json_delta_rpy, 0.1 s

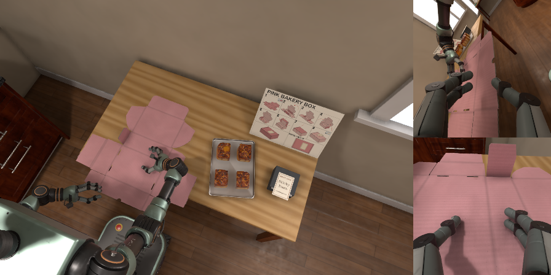R 514 -27 821, 7 79 -60, 100 -3 9, 78, tips 0 -48 146, 12 48 147, -12 48 147. L 267 108 851, 46 -82 -33, -59 -1 -80, 32, tips 0 25 146, 12 -24 147, -12 -24 146. Base. Camera 213 -458 2208, 35 14 -93, 38 -93 1

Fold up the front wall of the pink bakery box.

{"right": {"grip": 0.69, "thumb": {"thumb_x": 0.0, "thumb_y": -1.0, "thumb_z": -0.2}}, "left": {"position": {"x": 3.5, "y": -1.5, "z": -14.4}, "rotation": {"roll": 0.0, "pitch": -0.2, "yaw": 0.0}}}
